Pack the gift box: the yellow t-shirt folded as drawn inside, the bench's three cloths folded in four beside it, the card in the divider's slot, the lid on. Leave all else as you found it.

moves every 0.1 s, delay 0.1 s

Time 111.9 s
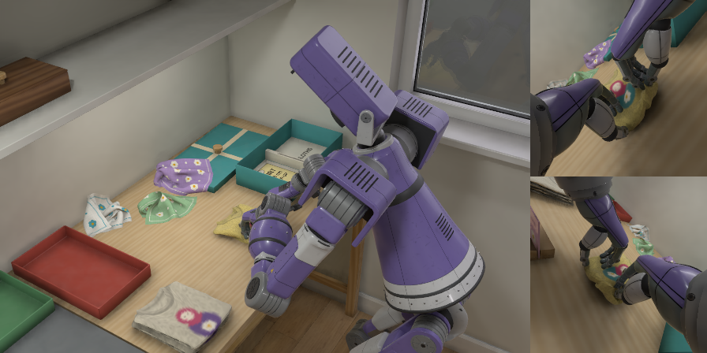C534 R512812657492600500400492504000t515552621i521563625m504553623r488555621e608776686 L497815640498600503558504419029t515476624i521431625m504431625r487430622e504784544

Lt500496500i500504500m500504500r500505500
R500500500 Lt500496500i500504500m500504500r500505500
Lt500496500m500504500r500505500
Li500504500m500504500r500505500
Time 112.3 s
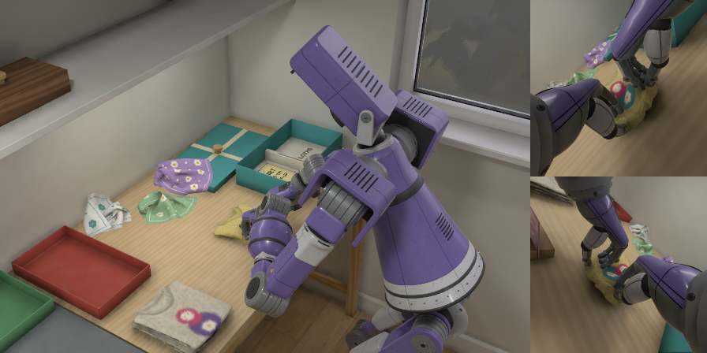C534 R512812657492600500400492504000t515552621i521563625m504553623r488555621e608776686 L497815640498600503558504419020t515470624i521435625m504435625r487437622e504784544

Lt500496500i500504500m500504500r500505500
Lt500496500i500504500m500504500r500505500
Lt500496500i500505500m500504500r500506500
Lt500495500i500505500m500505500r500506500
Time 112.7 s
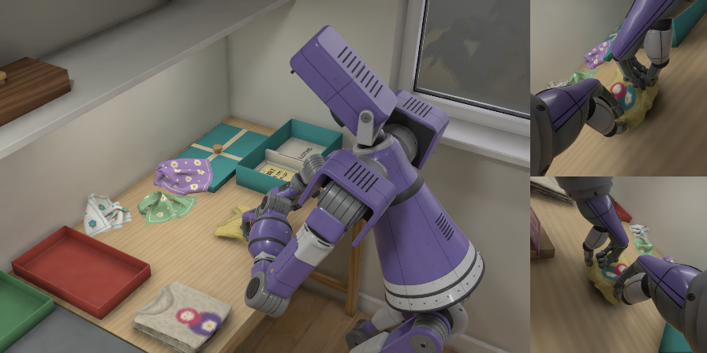C534 R512812657492600500400492504000t515552621i521563625m504553623r488555621e608776686 L497815640498600503558504419014t515467624i521438625m504439625r487443622e504784544

Lt499495500i500505500m500505500r500506500
Lt499494500i500506500m500505500r500506500
Lt499494499i500502499m500505500r500505500
Lt500493499i500501499m500506500
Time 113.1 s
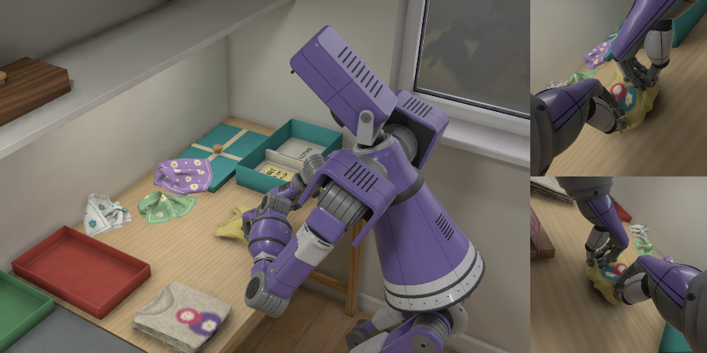C534 R512812657492600500400492504000t515552621i521563625m504553623r488555621e608776686 L497815640498600503558504419006t515463625i521441626m504443626r487451622e504784545

Lt500492499m500506499
Lm500501499
Lt500491497i500505499m501504498r500497499
Lt502480491i499512496m501508496
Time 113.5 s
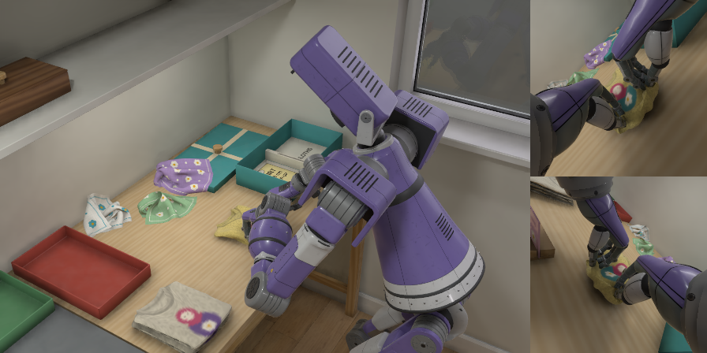C534 R512812657492600500400492504000t515552621i521563625m504553623r488555621e608776686 L497815640498600503558504419003t516460626i521441626m503444626r487453622e504784545

Lt503470485i499518493m501512495r500498500
Lt503468483i499518492m501513494
hold
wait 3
R500500501500501499500 L500503498
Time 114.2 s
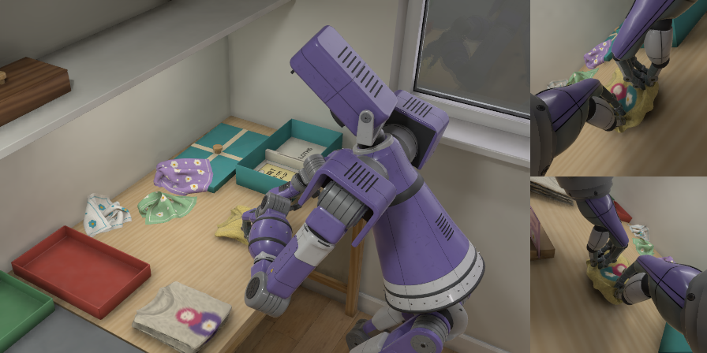C534 R512812657492600500400492504000t515552621i521563625m504553623r488555621e608776686 L497815640498600503558504419000t517457624i523443625m504446626r487450622e504784545

L500502498
R500499502 L499499498500501500500
R499498502500501500500 L499496497500502500500m501511495e495495496
R499497502 L499493497501502500500e493494496
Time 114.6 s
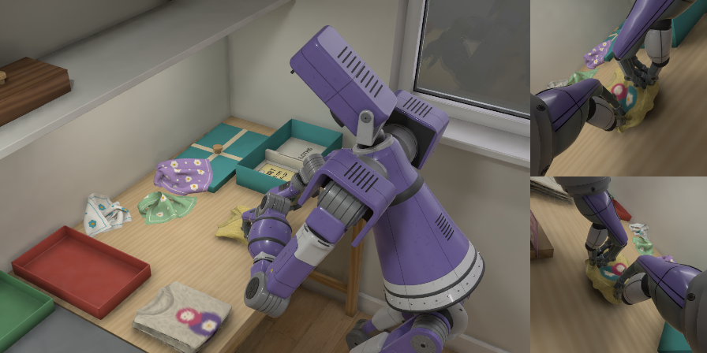C534 R512811658493600500400493505000t515552621i521563625m504553623r488555621e608776686 L496814639498600503557504418000t517457624i523443625m504446625r487450622e504784544

R498497502500501499500 L499491498501502500500
R498496503500502499500 L498490499501502501500
R498495503 L498489500
R497494502 L498488501500501500500
